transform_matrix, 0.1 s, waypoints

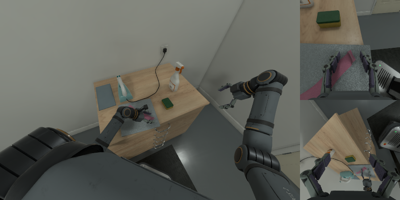R 634 -230 218, 20 36 -91, -95 -15 -27, 106. L 454 150 40, 46 -55 -70, -77 -64 0, 60. Camera 124 27 693, 58 22 -79, 36 -93 0
right matrix: 0.232 -0.952 0.200 0.634 -0.920 -0.148 0.362 -0.230 -0.315 -0.268 -0.911 0.218; gripper: 0.106
left matrix: 0.451 -0.766 0.458 0.454 -0.534 -0.643 -0.549 0.150 0.715 0.003 -0.699 0.040; gripper: 0.060

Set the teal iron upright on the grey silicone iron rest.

right matrix: 0.232 -0.952 0.201 0.634 -0.920 -0.148 0.362 -0.230 -0.315 -0.269 -0.910 0.218
left matrix: 0.454 -0.760 0.465 0.458 -0.536 -0.650 -0.540 0.156 0.712 -0.004 -0.702 0.069
